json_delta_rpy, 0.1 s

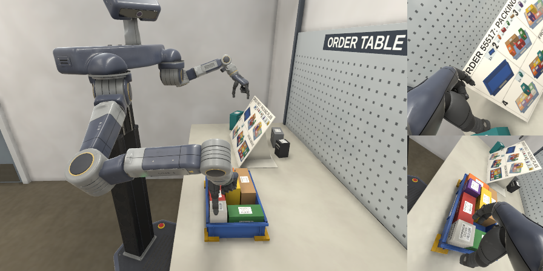R 461 -273 982, 2 0 -100, -13 99 0, 74, tips 15 2 125, 24 91 126, 6 91 126, -10 41 60, -22 40 54. L 367 564 1101, 0 0 -100, -98 18 0, 53, tips 15 0 124, 15 -93 126, 6 -44 74, -10 -40 66, -21 -40 59. Base. Camera 602 -780 1421, -31 86 -40, 94 33 -2

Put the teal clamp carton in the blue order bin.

{"right": {"position": {"x": 1.9, "y": -7.0, "z": 6.0}, "rotation": {"roll": 0.1, "pitch": 0.5, "yaw": -6.4}, "grip": 0.79, "little": {"little_x": 0.3, "little_y": -0.7, "little_z": 1.0}}, "left": {"position": {"x": -7.3, "y": 18.5, "z": -12.9}, "rotation": {"roll": 0.0, "pitch": 0.0, "yaw": -1.1}}}
